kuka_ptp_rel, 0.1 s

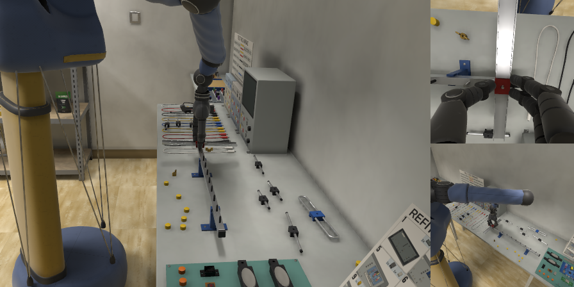R joints 78 88 -117 127 -58 -22 67, 370 -536 100, -1 1 -100, 58 82 0, 26, tips 0 -24 176, 15 24 178, -15 24 178. Torso joints 903. Base. Camera -605 -1659 676, 64 68 -37, 74 -67 6

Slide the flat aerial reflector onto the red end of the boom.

PTP_REL {A1 -0.13, A2 -0.26, A3 -0.05, A4 -0.23, A5 0.20, A6 0.00, A7 0.00}
GRIP(11.1)
SET_thumb({thumb_x 0.0, thumb_y -17.7, thumb_z 7.5})
SET_index({index_x 0.0, index_y 13.5, index_z 5.5})
SET_middle({middle_x 0.0, middle_y 13.6, middle_z 5.5})
